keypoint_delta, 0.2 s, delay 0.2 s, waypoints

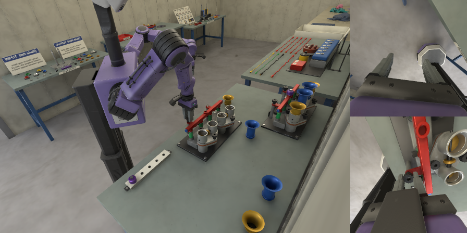R 9 638 856, -1 100 0, 68 0 -73, 27. L 60 612 1322, 0 100 0, -13 0 -99, 78. Base. Camera 781, -6 59 81, 100 10 0

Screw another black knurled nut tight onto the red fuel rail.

R500499501533501485466500514 L499500500502501501502500501 B500500500
